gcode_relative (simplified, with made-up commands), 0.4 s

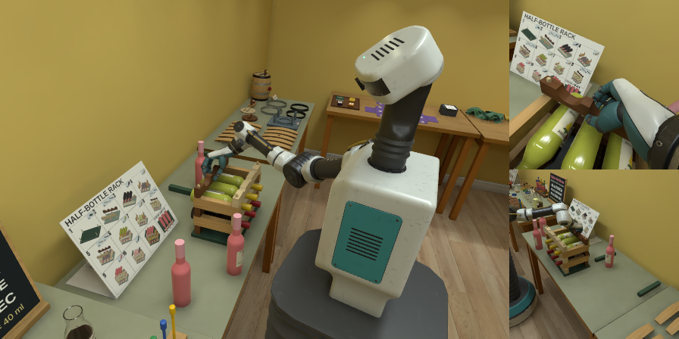R 625 -369 216, 1 40 -92, 94 31 15, 19, tips 15 31 124, 21 66 125, 4 63 125, -12 61 121, -27 63 109. Base. Camera -26 596 902, 38 -79 -48, -88 -47 7

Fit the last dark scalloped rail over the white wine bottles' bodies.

G91 G1 X-0.6 Y0.3 Z-5.8 A0.0 B0.0 C0.0 S4.0
